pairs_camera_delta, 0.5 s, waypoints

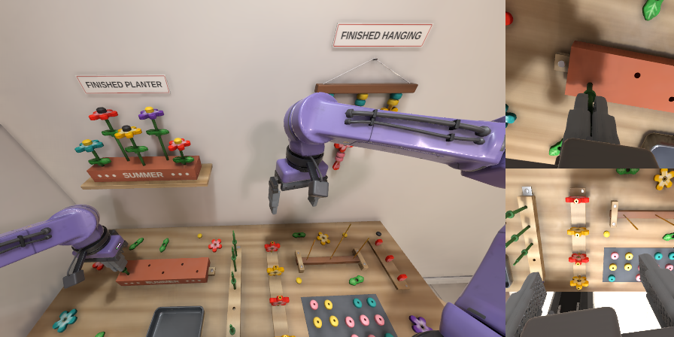R 100 85 414, 0 80 61, 97 -14 18, 94. L -402 291 508, 0 80 60, 100 -2 3, 6. Base. Camera 642, 0 -80 -60

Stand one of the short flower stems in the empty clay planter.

R: position x=+0 y=+0 z=+0 | L: position x=+0 y=+15 z=+11 grip=-6 | base forward=+0 left=+0 turn_left=+0.0
